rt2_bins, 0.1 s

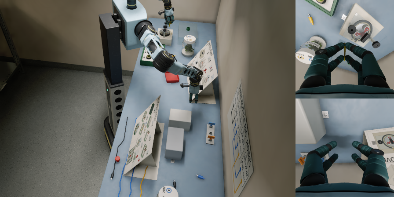R 308 -479 130, 8 -4 -100, 50 86 0, 35, tips 19 -26 131, 19 26 131, -19 26 131, -19 -26 131. L 491 322 227, 18 -1 -98, 0 100 -1, 0, tips 19 8 131, 19 -7 131, -19 -8 131, -19 7 131. Base. Camera -469 -1544 1425, 27 65 -71, 93 -36 2

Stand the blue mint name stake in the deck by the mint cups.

0 129 128 127 128 128 128 175 128 128 128 128 128 128 128 128 128 128 128 128 129 127 128 128 128 128 255 128 128 128 128 128 128 128 128 128 128 128 128 128 128 128
